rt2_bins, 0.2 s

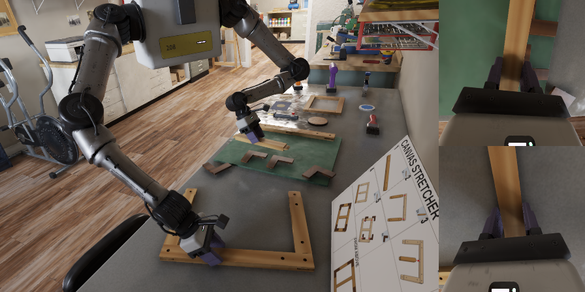R 602 -229 24, 35 43 -83, 77 -64 0, 39. L 255 187 83, 50 23 -84, 42 -91 0, 35. Camera 1041 -434 615, -76 42 -49, 52 85 -8

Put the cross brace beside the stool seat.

0 128 128 128 128 128 128 255 155 99 129 128 128 98 251
